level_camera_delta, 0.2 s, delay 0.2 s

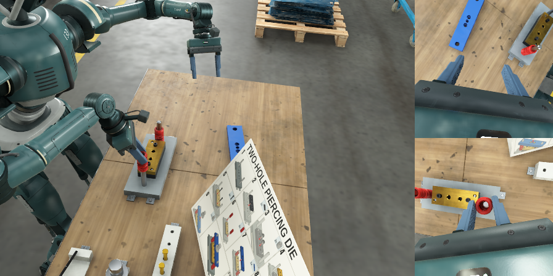R -145 777 805, 45 89 9, 20 0 -98, 31. L 36 714 1155, 12 84 -52, -97 -1 -24, 74. Base. Camera 925, 4 66 75, 100 -6 0

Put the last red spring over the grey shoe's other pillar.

R499554500500500501469 L500500500
